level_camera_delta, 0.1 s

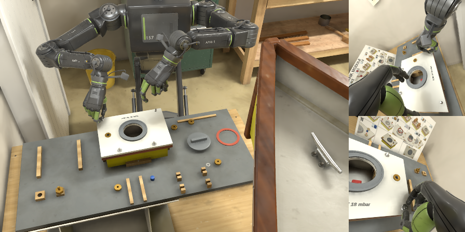R -286 971 972, 0 100 0, -27 0 -96, 4, tips 18 33 106, 19 60 108, 6 44 67, -10 42 60, -22 40 55. L -65 844 981, 0 100 -1, 80 0 61, 78, tips 15 0 125, 24 -93 126, 7 -93 125, -10 -40 66, -21 -39 60. Base. Camera 1095, 1 70 71, 100 -1 0

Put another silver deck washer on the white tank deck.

R500502501500500500496t500502499i501497498m500500500l500500500 L500500500500500500501t500500500i500500500m500500500r500500500l500500500 B500500500
